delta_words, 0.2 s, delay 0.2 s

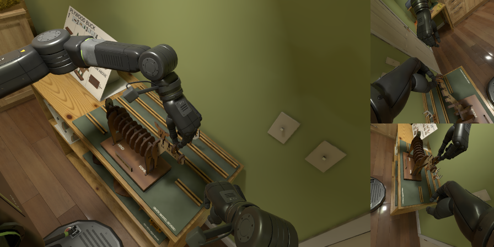R 137 548 187, 0 100 0, -20 0 98, 5, tips 15 32 125, 16 61 125, 6 44 74, -10 41 66, -21 39 60. L 51 509 356, -1 100 -1, -76 0 65, 0, tips 15 -40 124, 16 -56 126, 6 -44 64, -10 -41 58, -22 -40 53. Base. Camera 1703, 11 76 64, 99 -14 0

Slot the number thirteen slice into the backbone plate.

R right 0 open 1t500500500i500500500m500500499l500500500 L down 11t502493498i502509497m500500500r500499499l500499499 B500500500
